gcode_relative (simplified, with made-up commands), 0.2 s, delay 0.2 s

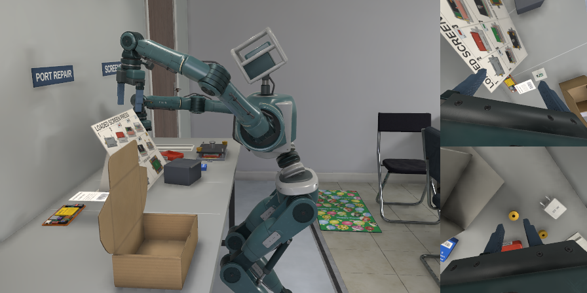R 600 -80 81, 1 1 -100, 83 -56 0, 41. L 493 375 332, 12 -2 -99, -72 69 -10, 110. Base. Camera 58 1689 504, 9 -97 -23, -100 -9 -1

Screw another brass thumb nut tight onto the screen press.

T1 G91 G1 X-0.1 Y-0.1 Z-7.8 A-0.1 B0.0 C0.5 S40.9
